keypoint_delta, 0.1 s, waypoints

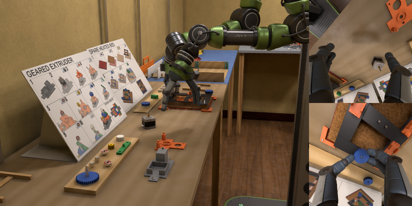R 65 396 1522, 2 100 0, 36 -1 -93, 29, tips 0 -23 143, 12 22 146, -12 24 146. L 84 347 1173, 0 100 0, -87 0 -50, 122, tips 0 70 146, 12 -69 147, -12 -69 147. Base. Camera 444, -1 28 96, 100 2 0

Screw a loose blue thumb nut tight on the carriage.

R498500500495500512505500488t500492501i500509500m500507500 L500501500505501501496499498t500500500i500499500m500499500 B501500500
